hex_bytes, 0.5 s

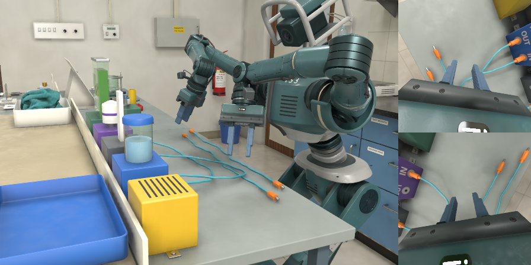R -58 283 1326, -36 90 23, 53 0 85, 36. L 106 283 930, -11 91 -41, -97 -1 24, 35. Base. Camera 393, 0 24 97, 100 -1 0

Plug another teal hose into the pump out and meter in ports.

927BEA99F601805C2DAB17715678BF9EC8023D0AD6800800800
